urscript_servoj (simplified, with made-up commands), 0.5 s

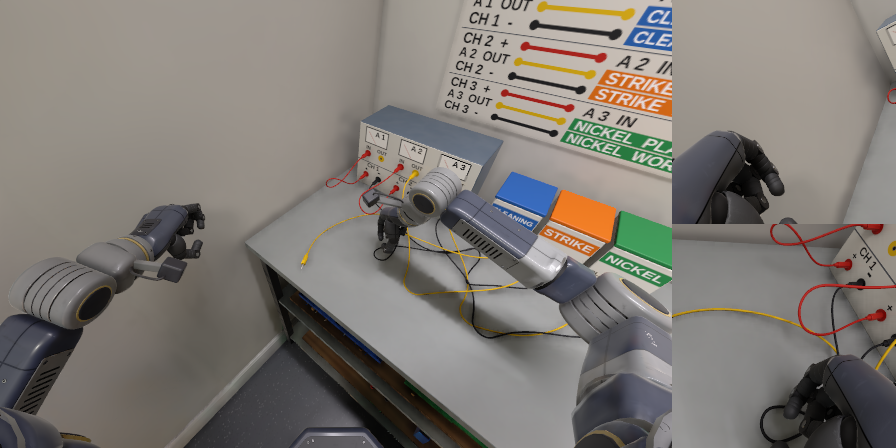R joints 38 67 -77 90 56 -78 47, 537 -116 68, -23 16 -96, 97 6 -22, 10, tips 18 29 106, 18 65 108, 6 44 74, -10 40 66, -21 39 59. L joints 93 51 -82 129 41 -55 28, 471 270 180, 48 -14 -87, -88 0 -48, 10, tips 17 -29 106, 18 -65 108, 7 -44 74, -10 -40 66, -21 -39 60. Torso joints 500. Base. Head 0 46. Camera 114 0 582, 70 0 -72, 0 -100 0
right: servoj([0.6679, 1.1746, -1.3421, 1.5715, 0.9768, -1.3658, 0.8234])
right: rq_move(228)
right: set_thumb([0.018, 0.029, 0.106])
right: set_index([0.018, 0.065, 0.108])
right: set_middle([0.006, 0.044, 0.074])
right: set_ring([-0.010, 0.040, 0.066])
right: set_little([-0.021, 0.039, 0.059])
left: servoj([1.6318, 0.8987, -1.4266, 2.2575, 0.7206, -0.9675, 0.4850])
left: rq_move(227)
left: set_thumb([0.017, -0.029, 0.106])
left: set_index([0.018, -0.065, 0.108])
left: set_middle([0.007, -0.044, 0.074])
left: set_ring([-0.010, -0.040, 0.066])
left: set_little([-0.021, -0.039, 0.060])
set_torso([0.500])
set_base([0.000, 0.000, 0.0000])
set_head([-0.0009, 0.7991])

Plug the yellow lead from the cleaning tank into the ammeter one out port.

right: servoj([0.4894, 1.1945, -1.3334, 1.3893, 1.1633, -1.1795, 0.2099])
right: rq_move(227)
left: servoj([1.6291, 0.9024, -1.4212, 2.2581, 0.7246, -0.9703, 0.4869])
left: rq_move(228)
left: set_ring([-0.010, -0.040, 0.065])
left: set_little([-0.022, -0.040, 0.059])
set_torso([0.498])
set_base([0.000, 0.000, -0.0002])
set_head([-0.0014, 0.8007])
